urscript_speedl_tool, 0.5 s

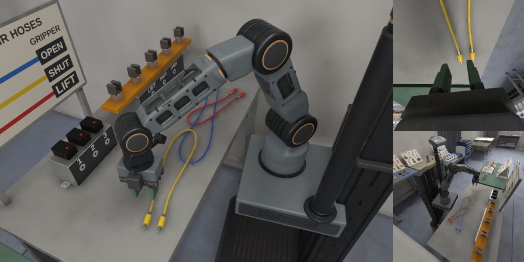R -155 600 435, -1 100 -7, 98 0 -21, 35. Base. Camera 1551, -3 68 74, 100 4 0

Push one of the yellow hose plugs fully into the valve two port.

speedl(in_tool([-0.017, -0.006, 0.004, 0.01, 0.01, -0.05]), a=5)
rq_move(161)
set_base([0.000, 0.000, 0.000])
